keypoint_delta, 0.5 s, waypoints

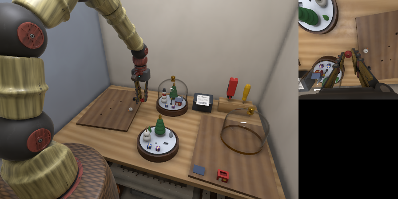R -57 517 825, 0 100 1, -94 0 34, 25. Base. Camera 668, -2 54 84, 100 3 0

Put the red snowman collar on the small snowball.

R522462311491500501508500495 B500500500
